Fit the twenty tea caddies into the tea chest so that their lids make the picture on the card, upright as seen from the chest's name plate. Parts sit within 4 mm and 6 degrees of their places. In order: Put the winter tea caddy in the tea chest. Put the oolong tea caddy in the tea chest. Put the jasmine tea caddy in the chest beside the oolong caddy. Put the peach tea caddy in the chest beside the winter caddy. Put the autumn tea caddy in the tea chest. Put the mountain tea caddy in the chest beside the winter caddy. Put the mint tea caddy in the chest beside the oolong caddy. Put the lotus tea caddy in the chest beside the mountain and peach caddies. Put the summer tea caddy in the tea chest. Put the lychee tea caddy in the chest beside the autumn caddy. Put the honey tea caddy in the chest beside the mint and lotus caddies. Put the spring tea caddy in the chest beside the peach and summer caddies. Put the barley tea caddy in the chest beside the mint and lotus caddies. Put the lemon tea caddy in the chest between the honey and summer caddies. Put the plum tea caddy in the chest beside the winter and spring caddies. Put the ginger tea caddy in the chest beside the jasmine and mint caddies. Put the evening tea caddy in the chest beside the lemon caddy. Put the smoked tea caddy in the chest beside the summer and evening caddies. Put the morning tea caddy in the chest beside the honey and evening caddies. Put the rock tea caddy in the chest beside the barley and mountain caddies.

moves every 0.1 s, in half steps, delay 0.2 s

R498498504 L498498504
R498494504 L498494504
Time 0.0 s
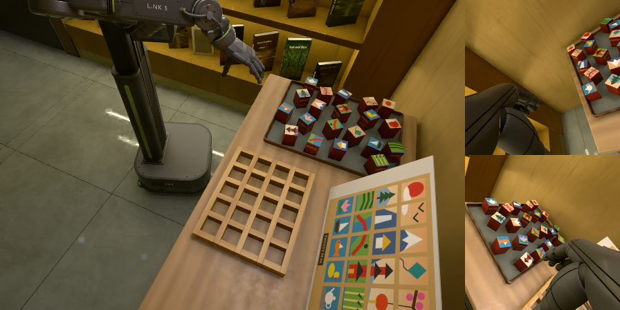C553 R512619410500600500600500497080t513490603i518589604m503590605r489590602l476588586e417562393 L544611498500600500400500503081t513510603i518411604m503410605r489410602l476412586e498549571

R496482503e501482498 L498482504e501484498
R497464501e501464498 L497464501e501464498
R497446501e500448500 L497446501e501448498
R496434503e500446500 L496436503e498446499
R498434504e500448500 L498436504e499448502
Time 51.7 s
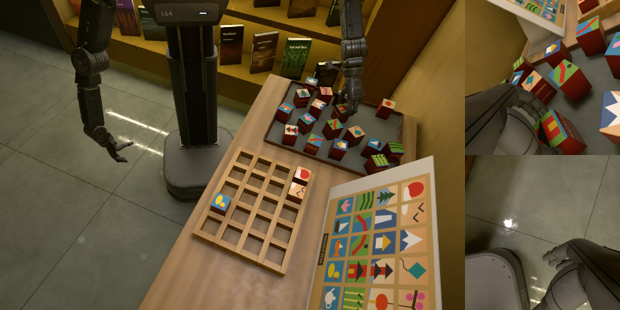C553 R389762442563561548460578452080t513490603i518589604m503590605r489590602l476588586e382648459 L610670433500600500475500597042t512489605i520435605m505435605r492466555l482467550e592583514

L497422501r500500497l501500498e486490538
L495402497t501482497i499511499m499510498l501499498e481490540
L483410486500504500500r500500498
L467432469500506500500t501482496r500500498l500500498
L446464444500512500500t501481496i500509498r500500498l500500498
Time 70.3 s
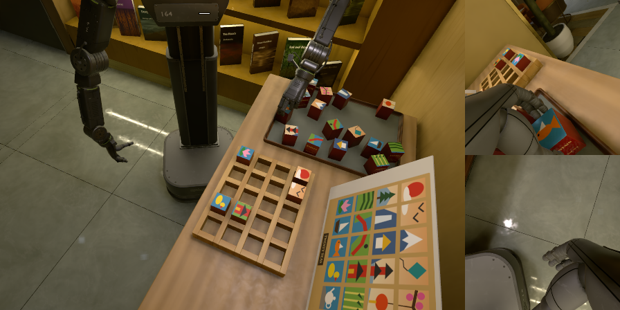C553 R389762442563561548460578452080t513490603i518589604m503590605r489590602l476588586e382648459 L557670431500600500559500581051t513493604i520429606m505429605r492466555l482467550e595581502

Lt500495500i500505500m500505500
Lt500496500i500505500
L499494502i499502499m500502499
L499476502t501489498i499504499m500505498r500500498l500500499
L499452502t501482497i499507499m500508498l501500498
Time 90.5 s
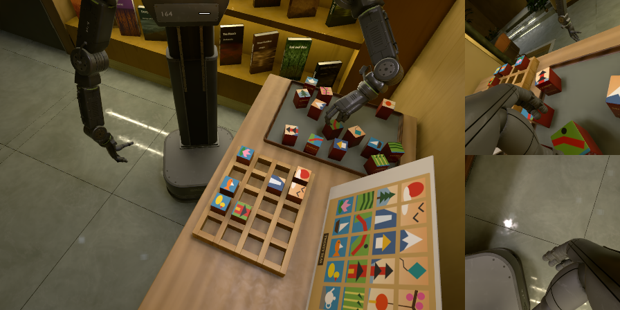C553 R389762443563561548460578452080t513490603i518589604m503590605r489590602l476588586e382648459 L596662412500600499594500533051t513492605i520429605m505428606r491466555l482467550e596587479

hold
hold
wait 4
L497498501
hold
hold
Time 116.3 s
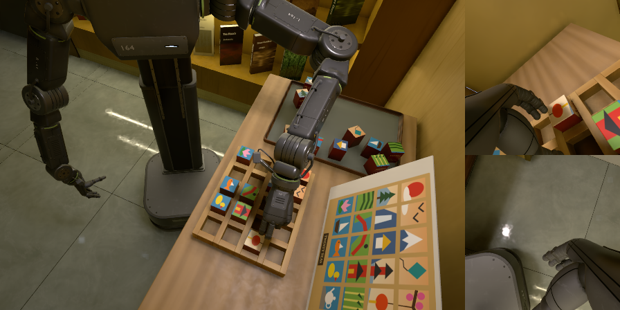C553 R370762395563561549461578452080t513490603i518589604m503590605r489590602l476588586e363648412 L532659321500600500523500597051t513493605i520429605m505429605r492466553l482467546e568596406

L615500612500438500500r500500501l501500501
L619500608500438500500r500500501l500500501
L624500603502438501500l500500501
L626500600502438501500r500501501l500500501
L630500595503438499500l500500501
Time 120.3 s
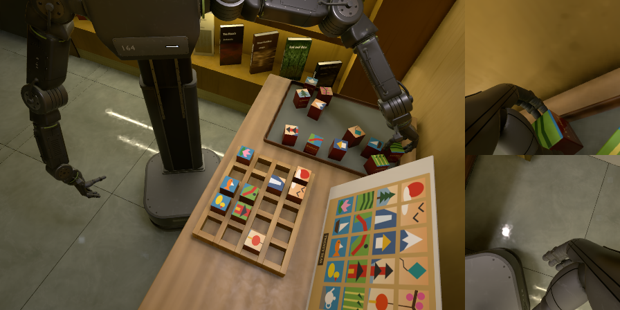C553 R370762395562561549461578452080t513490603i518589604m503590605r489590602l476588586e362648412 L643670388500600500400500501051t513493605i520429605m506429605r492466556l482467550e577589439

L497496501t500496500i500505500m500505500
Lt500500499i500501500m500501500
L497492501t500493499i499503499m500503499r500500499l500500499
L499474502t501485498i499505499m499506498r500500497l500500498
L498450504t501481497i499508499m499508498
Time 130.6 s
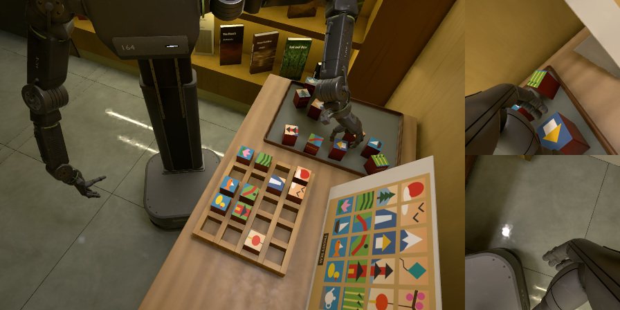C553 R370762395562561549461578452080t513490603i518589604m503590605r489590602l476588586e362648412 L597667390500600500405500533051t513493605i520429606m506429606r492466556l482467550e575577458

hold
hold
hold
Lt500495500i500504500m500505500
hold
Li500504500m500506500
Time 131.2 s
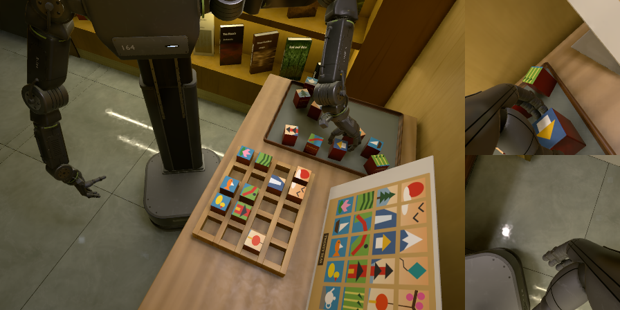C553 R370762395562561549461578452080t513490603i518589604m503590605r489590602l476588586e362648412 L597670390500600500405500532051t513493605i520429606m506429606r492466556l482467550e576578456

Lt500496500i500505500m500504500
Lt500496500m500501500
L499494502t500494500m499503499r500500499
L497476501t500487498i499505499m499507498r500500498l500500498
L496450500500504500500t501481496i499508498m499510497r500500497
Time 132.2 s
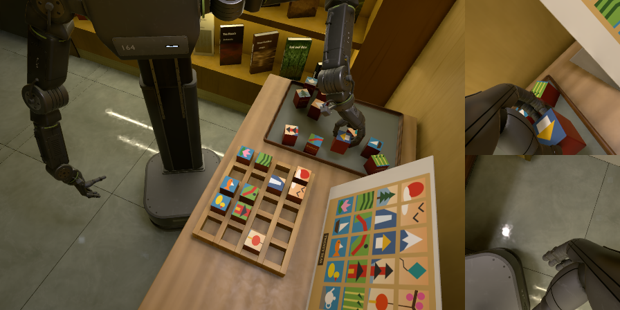C553 R370762395562561549461578452080t513490603i518589604m503590605r489590602l476588586e362648412 L595656388500600500410500543039t513487604i520435605m505435605r492466552l483466547e574573462

L435486449500594500500r500500498l500500498
L433496448499598502500
L434500446497598501500
L434500446497598501500r500499498l500499499
L434500446497598501500
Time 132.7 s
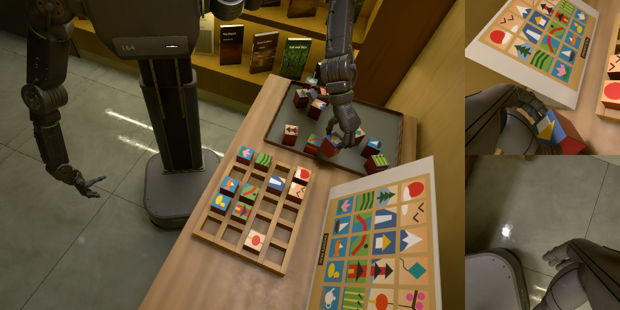C553 R370762396562561549461578452080t513490603i518589604m503590605r489590602l476588586e362648412 L582650378500600501456499590039t513487604i520435605m505435605r492466550l482466544e573570465

L432500445499598502500
L432498445499598502500
L431498447499598502500
L431498447499600502500r500499499l500499499
L431498447499600502500
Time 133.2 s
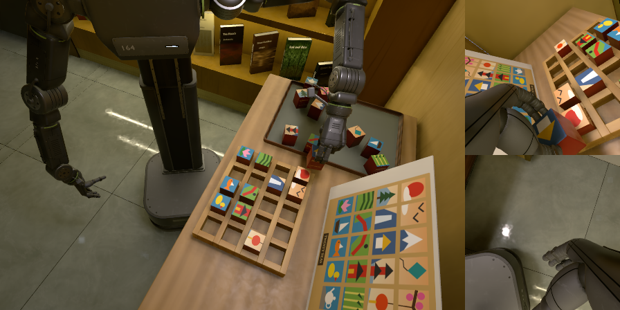C553 R370762395562561549461578452080t513490603i518589604m503590605r489590602l476588586e362648412 L568650366501600501527499596039t513487604i520435605m505435605r492466548l482465543e576573455

L429498446499600502500
L431498447497598501500
L431498447497598501500e486560388
L432498450500598500500
L432498450500596500500e466538370
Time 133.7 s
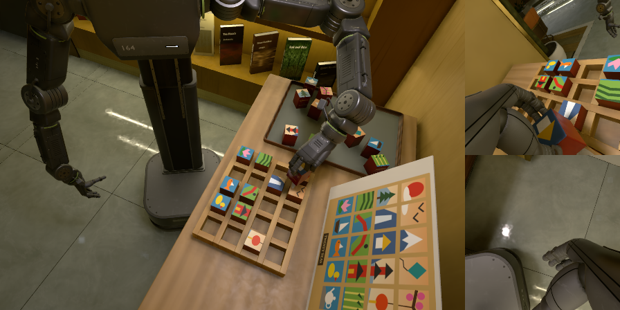C553 R370762395562561549461578452080t513490603i518589604m503590605r489590602l476588586e362648412 L553650354500600500586500552039t513487604i520435605m505435605r492465547l482464542e577587437

L435500451500592500500e458520375
L438500455500586500500e456474376
L448498461498574499500e455442385
L458498468499560497500e454426396
L475514480499540497500e459444424
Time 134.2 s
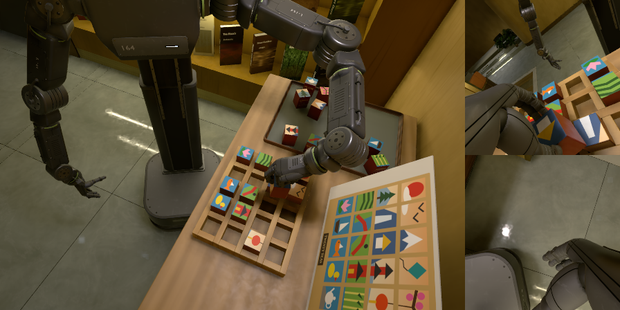C553 R370762395562561549461578452080t513490603i518589604m503590605r489590602l476588586e362648412 L539651342499600500599501484039t513487604i520435605m505435605r492465547l482464542e570594410

L487536491499522497500e467474448
L496552498e478500470
L501556503
L501544503500500500500
hold
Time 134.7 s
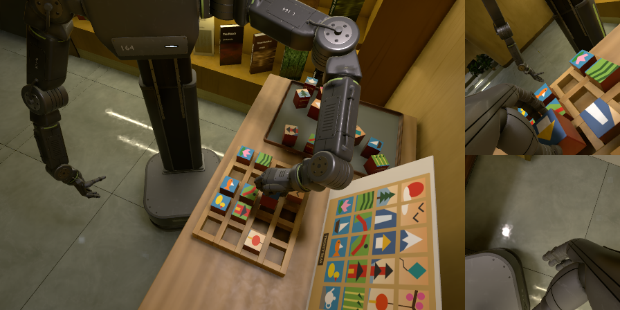C553 R370762395563561549461578452080t513490603i518589604m503590605r489590602l476588586e363648412 L534657338500600500592500461039t513487604i520435605m505435605r492465547l482464542e562584394

hold
hold
hold
L501498503
hold
L501498503
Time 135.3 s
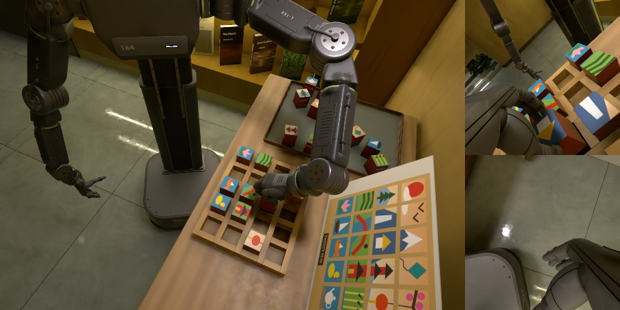C553 R370762395563561549461578452080t513490603i518589604m503590605r489590602l476588586e363648412 L534661338500600500592500461039t513487604i520435605m505435605r492465547l482464542e561587393

L503498504
hold
hold
Lt500481496i499510499r499499500
hold
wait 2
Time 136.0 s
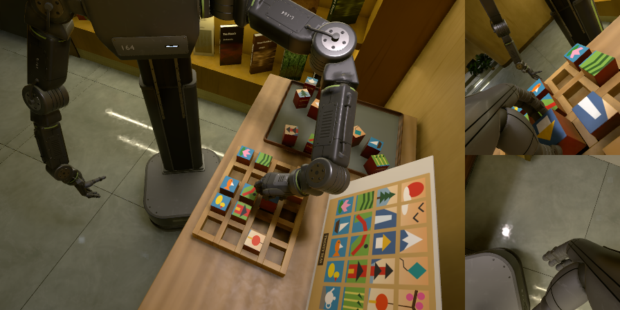C553 R370762395563561549461578452080t513490603i518589604m503590605r489590602l476588586e363648412 L535661339500600500592500461039t512487604i520435605m505435605r492464547l482464542e561587393

L500500500500502500500
L500502500
L500504500
L499506502
L499508502
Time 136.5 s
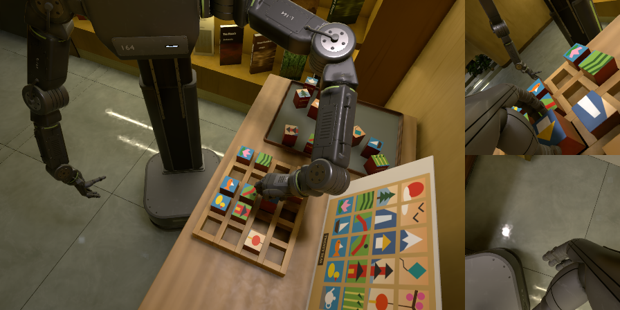C553 R370762395563561549461578452080t513490603i518589604m503590605r489590602l476588586e363648412 L535662338500600500592500460039t512487604i520435605m505435605r491464547l482464542e561587393

L499510502
L499512502
L499512502
L499512502
L499512502
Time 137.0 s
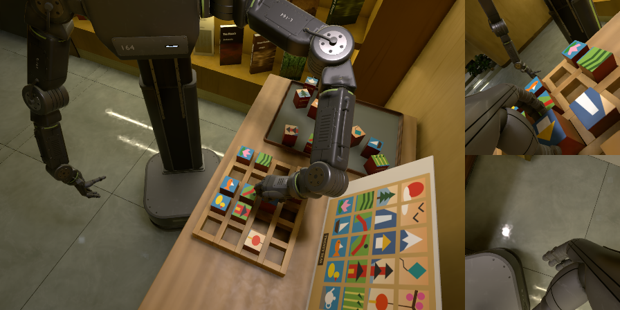C553 R370762395563561549461578452080t513490603i518589604m503590605r489590602l476588586e363648412 L535664338500600500592500460039t512487604i520435605m505435605r491464547l482464542e560588392

L499512502
L501512503
L501512503
L499512502
L499512502
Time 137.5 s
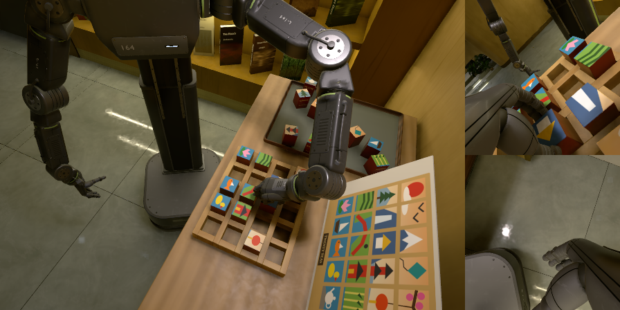C553 R370762395563561549461578452080t513490603i518589604m503590605r489590602l476588586e363648412 L535667338500600500592500460039t512487604i520435605m505435605r491464547l482464542e560590392

L499512502
L499510502
hold
hold
Lt502482497i499509499m500510498
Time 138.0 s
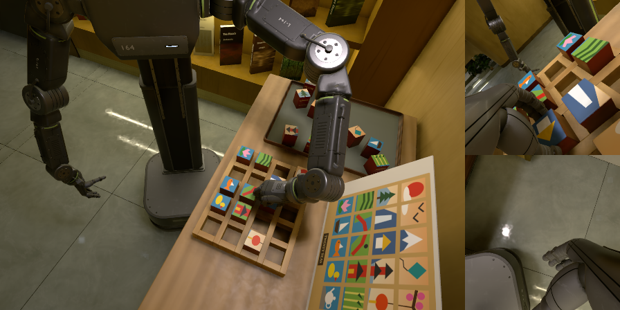C553 R370762395562561549461578452080t513490603i518589604m503590605r489590602l476588586e363648412 L535670338500600500592500460039t512487604i520436605m505436605r491464547l482464542e559592391

Lt501491499i500504499m500505499
L499500502t499500500i500499500m500499500
Lt500501500
L499494502t500501500i500498500m500498500
L498480504t500501500i500498500m500497500
L502462505500498500500t500503500i500497500m500496500e511474508
L512446516500490500500t500504500i500496500m500495500r500500502l500501501
L529442531500478500500t500503500r500500503l501502504
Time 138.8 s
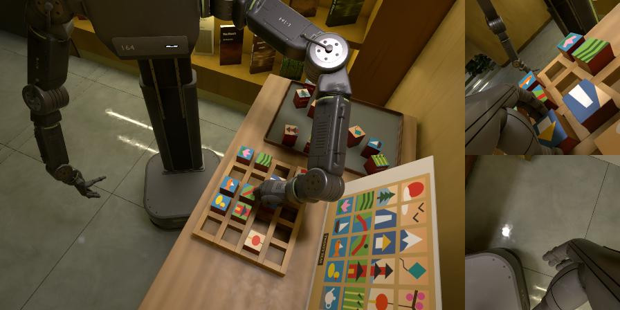C553 R370762395563561549461578452080t513490603i518589604m503590605r489590602l476588586e363648412 L535669338500600500592500460044t513490605i520433605m505433605r491464547l482464542e559592391

L555458557500456500500t500501500m500498500r501503504l501503504
L583478581500434500500i500499500r500502505l500501505
L608494595500418500500r500500503
L620498597500410500500r500499503
L628500592500406500500r500500502l500500501
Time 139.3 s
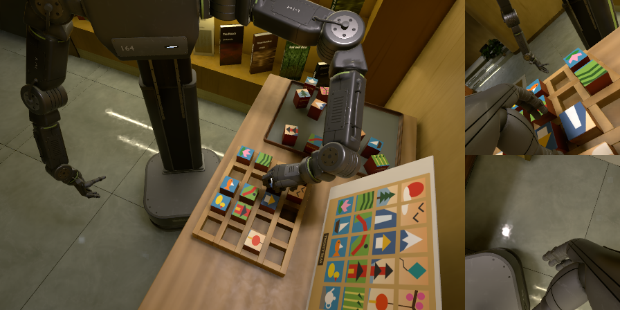C553 R370762395563561549461578452080t513490603i518589604m503590605r489590602l476588586e362648412 L543659346501600500598499482051t512493605i520429605m505429605r492466552l482467547e569585406

L633500583500404500500
L637500574500402500500l501500501
L640498564500402500500
L645498556500402500500
L651498545500404500500
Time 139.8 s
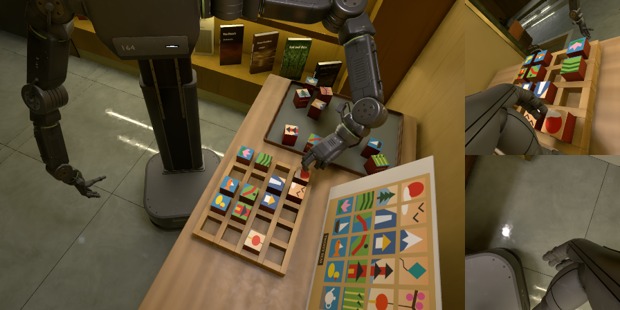C553 R370762396563561549461578452080t513490603i518589604m503590605r489590602l476588586e362648412 L571659365500600500586500551051t512493605i520429605m505429605r492466555l482467549e578584439

L654498535500404500500e494502536
Re500500500 L655500525499406497500e498506512
L649506515499410497500
L638512506499418497500
L605522500501438498500
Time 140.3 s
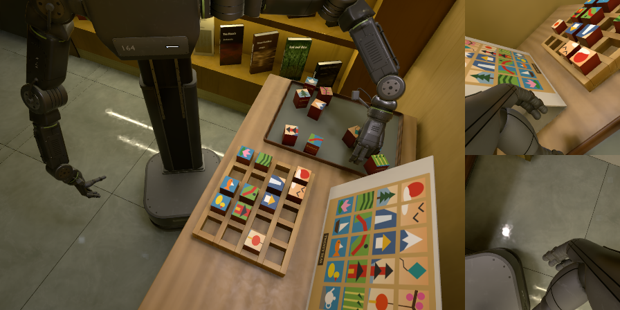C553 R370762396562561549461578452080t513490603i518589604m503590605r489590602l476588586e361648412 L604659375499600500530500596051t512493605i520429605m505429605r492466555l482467550e577584452

L572526498501458498500
L536520497500478496500
hold
L501502498
hold
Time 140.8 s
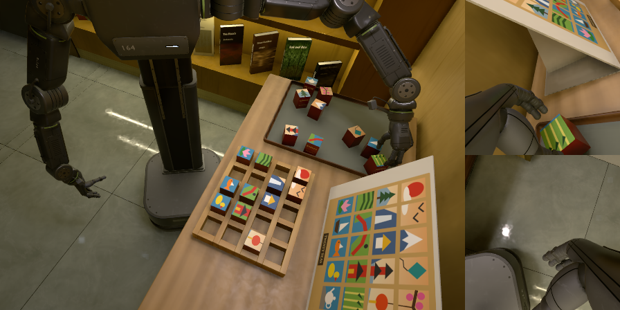C553 R370762395562561549461578452080t513490603i518589604m503590605r489590602l476588586e362648412 L626664376499600500485500599051t512493605i520429605m505429605r492466555l482467550e577585444

hold
L494506499502502501500
L491514500
L491524500
L495530502
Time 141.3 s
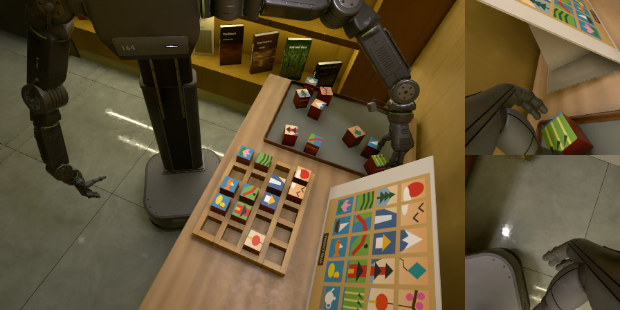C553 R370762395562561549461578452080t513490603i518589604m503590605r489590602l476588586e362648412 L626665376500600500485500599051t512493605i520429605m505429605r492466555l482467550e577585443

L497524501
hold
hold
hold
hold
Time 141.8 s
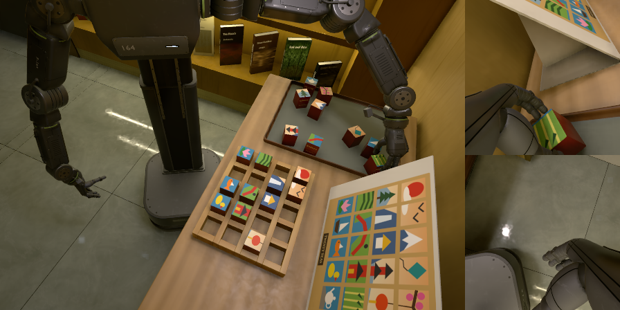C553 R370762395562561549461578452080t513490603i518589604m503590605r489590602l476588586e362648412 L625670375500600501485499599051t512493605i520429605m505429605r492466555l482467550e577586439

hold
hold
L497498501
L495498502
hold
L496496503
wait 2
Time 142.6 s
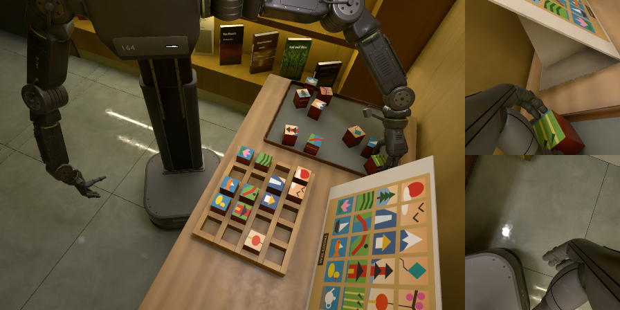C553 R370762395562561549461578452080t513490603i518589604m503590605r489590602l476588586e362648412 L625670375500600501485499599051t512493605i520429605m505429605r492466555l482467550e577586440

Lt500498500i500503500m500503500
Lt500495500i500505500m500505500
Li500505500m500505500
Lt500496500i500505500m500505500
Lt500496500
L497494501i500501500m500501500
L499476502t501489499i500504500m500504499r500500499l500500499
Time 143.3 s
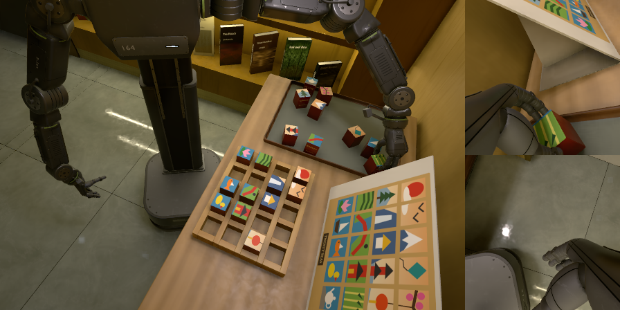C553 R370762395562561549461578452080t513490603i518589604m503590605r489590602l476588586e362648412 L625670375500600501485499599042t512489605i520435605m505434605r492466555l482467550e577586440

L496450500498502499500t501482497i499507499m500507498r500500497l500500498
L479420493497510501500t501482497i499509499m500508498
L455400482497522501500t501481496i499511498m499511497l501500498
L420410463500540500500r500500498l501500498
L390432447501558498500r500500498
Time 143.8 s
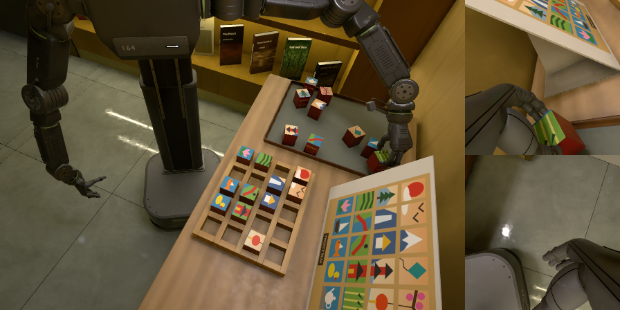C553 R370762395562561549461578452080t513490603i518589604m503590605r489590602l476588586e362648412 L623661374500600500488500599039t512487605i520435606m506435605r492466553l482467548e577585444

L367462435500570500500r500500498l500500498
L355482431500574500500
L352494429501576503500r500500498l500500498
L351498431501576503500
L351500431499576502500
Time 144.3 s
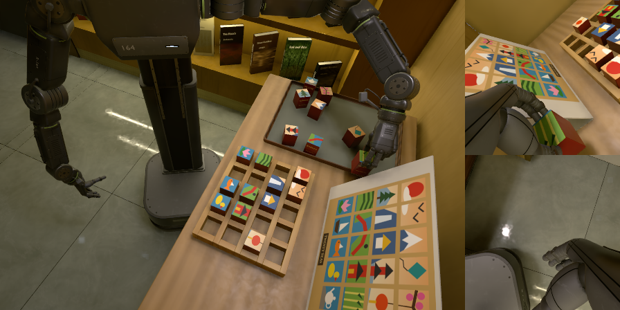C553 R370762395562561549461578452080t513490603i518589604m503590605r489590602l476588586e362648412 L599650362501600500533500595039t512487604i520435605m505435605r492466550l482467545e577583447

L352500429499576502500m500509498r500499498l500499499
L352498429499576502500
L353498432499576502500e482502390
L353498432499574502500e472502380
L354498433500574500500e460502372
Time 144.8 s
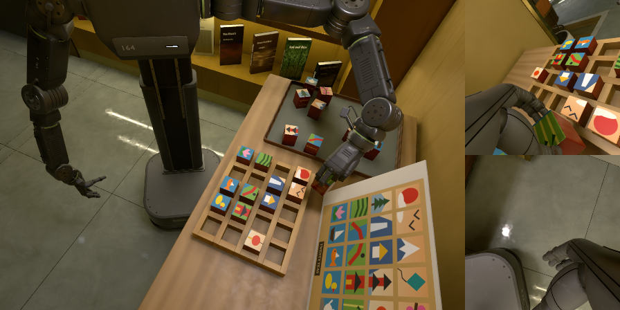C553 R370762395562561549461578452080t513490603i518589604m503590605r489590602l476588586e362648412 L567650346500600500579500562039t513487604i520436605m505436605r492465547l482466543e577584430

L355496431500574500500r499499500l500499499e446508369
L355496431500574500500e432510365
L355498431499574502500e415514363
L355498431499574502500e395514366
L363498438500570500500
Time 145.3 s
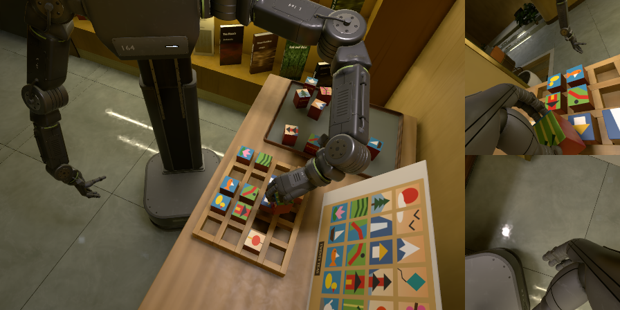C553 R370762395562561549461578452080t513490603i518589604m503590605r489590602l476588586e362648412 L536650330500600500600500509039t512487604i520436605m505436605r491465547l482465543e568585403

L376498444500562500500e375508387
L410500460498546499500e397498417
L444502477497528501500e428490448
L477522492e458502473
L494542499
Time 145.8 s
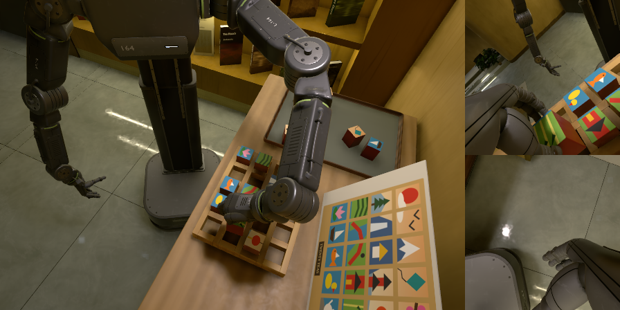C553 R370762395563561549461578452080t513490603i518589604m503590605r489590602l476588586e363648412 L510650317500600501593500463039t512487604i520436605m505436605r491464547l482465542e544587377

L502556501
L504554502
L501536503
hold
hold
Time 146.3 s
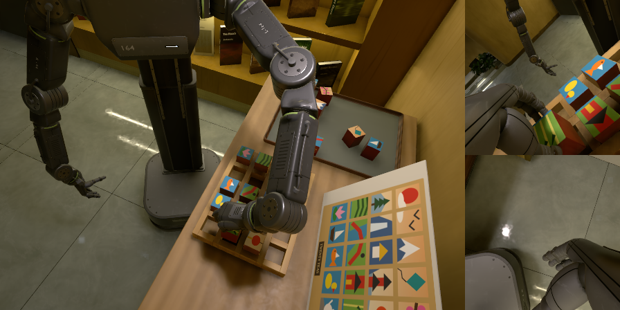C553 R370762395563561549461578452080t513490603i518589604m503590605r489590602l476588586e362648412 L508660316499600500592501461039t512487604i520436605m505436605r491464547l482465542e537590373

hold
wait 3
L501498503
L503500504
hold
hold
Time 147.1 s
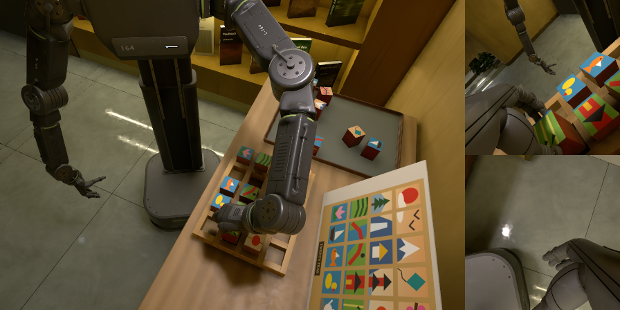C553 R370762395563561549461578452080t513490603i518589604m503590605r489590602l476588586e362648412 L508661317500600500592500461039t512487604i520436605m505436605r491464547l482465542e537592373

hold
hold
L501498503500502500500
L504498502500504500500
L504500502
L501504503
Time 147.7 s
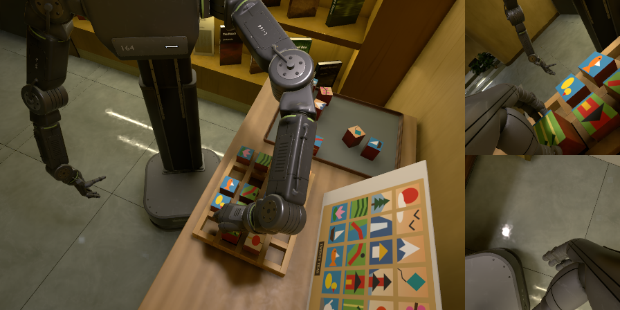C553 R370762395563561549461578452080t513490603i518589604m503590605r489590602l476588586e362648412 L508661317500600500592500460039t512487604i520436605m505436605r491464547l482465542e537592373

L498508504
L499510502
L501510503
L501512503
L501512503
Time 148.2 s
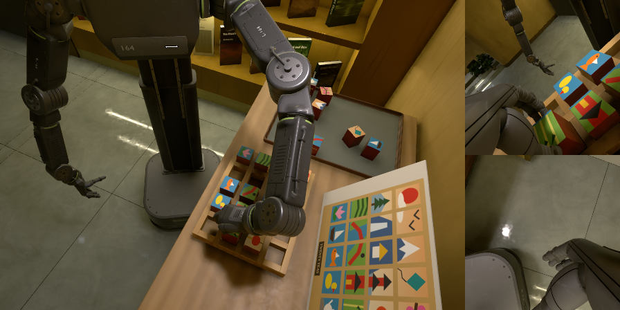C553 R370762395563561549461578452080t513490603i518589604m503590605r489590602l476588586e362648412 L508663316500600500591500459039t512487604i520436605m505436605r491464547l482465542e536593373

L501512503
L501512503
L500512504
L500512504
L501512503
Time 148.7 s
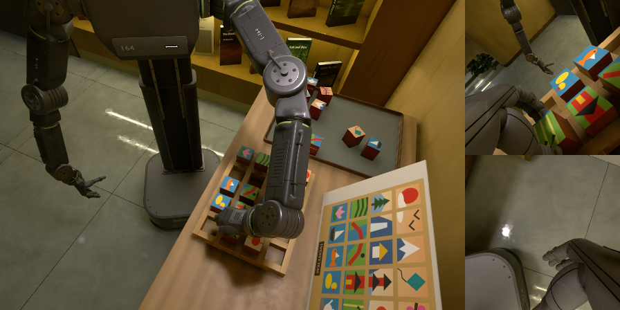C553 R370762395563561549461578452080t513490603i518589604m503590605r489590602l476588586e362648412 L508666316500600500591500459039t512487604i520436605m505436605r491464547l482465542e534595372

L501512503
L501512503
L501510503
hold
hold
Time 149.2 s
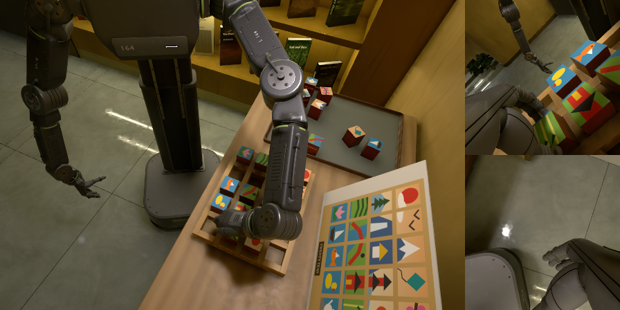C553 R370762395563561549461578452080t513490603i518589604m503590605r489590602l476588586e362648412 L508669316500600500591500459039t512487604i520436605m505436605r491464547l482465542e533597372

Lt500481496m501510497
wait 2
Lt500489499i499506500m499505499
L501498503t500499500i500501500m499500500
Lt500501500i500499500m499499500
L501494503t500501500i500498500m500498500
L501478503t500501500i500498500m500498500
L502460505t500502500i500497500m500498500
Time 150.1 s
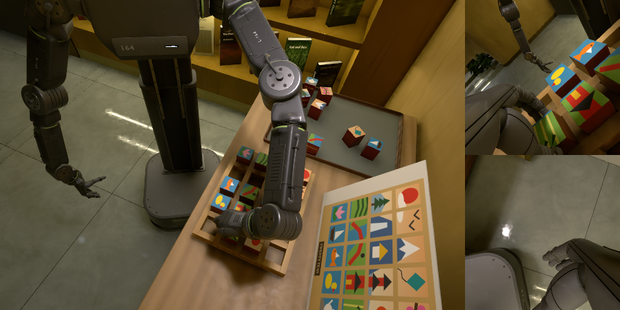C553 R370762395563561549461578452080t513490603i518589604m503590605r489590602l476588586e362648412 L508669316500600500591500459042t512489605i520435606m505435605r491464547l482465542e532598372

L514446517500492500500t500504500i500495500m500495500r500501502l500501501e550452518
L528444536500482500500t500503500m500496500r500501503l500502504
L556460564500466500500l500501503
L580480591500452500500r500501505l501501505
L598494610500442500500e636466630
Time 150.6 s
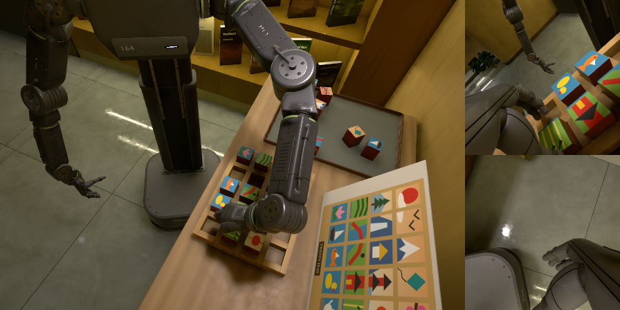C553 R370762395563561549461578452080t513490603i518589604m503590605r489590602l476588586e362648412 L510662318500600500593500463050t512492605i520429606m505429605r491465549l481466544e540591375

L604498620502436501500r500500504l501501503e622470648
L603498624501434503500e604476661
L605498625501434503500l500500501
L604498622502434501500
L604500622502434501500
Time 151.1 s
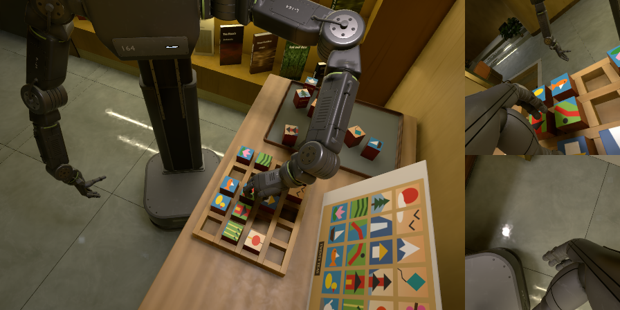C553 R370762396563561549461578452080t513490603i518589604m503590605r489590602l476588586e362648412 L530659340501600499600499504051t512493605i520429606m505429605r491466555l482467549e568583403

L604500622502434501500
L604500622500434500500
L605498621500434500500
L604500620500434500500e469522663
L601506616502436501500
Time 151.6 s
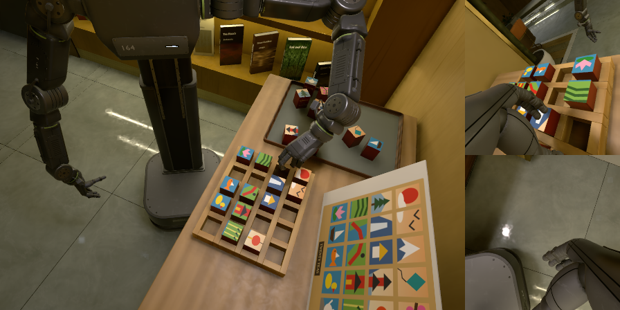C553 R370762395563561549461578452080t513490603i518589604m503590605r489590602l476588586e362648412 L553659367500600499586500552051t512493605i520429606m505429605r491466555l482467550e578584444

L591516608502442501500
L571524584503456499500
L548528558501470498500
L525522529501484498500
hold
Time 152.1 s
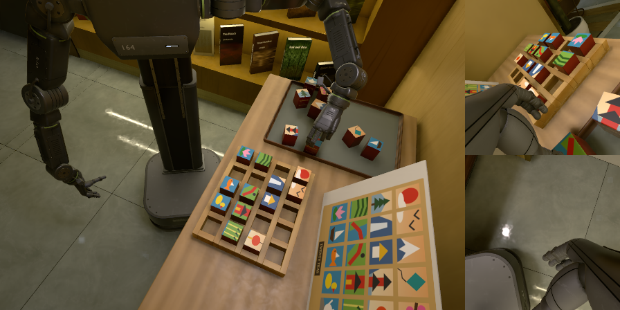C553 R370762396563561548461578452080t513490603i518589604m503590605r489590602l476588586e362648412 L575662392500600500552501586052t512493605i520429606m505429605r491466555l482467550e569587475

hold
hold
hold
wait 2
L496498498
hold
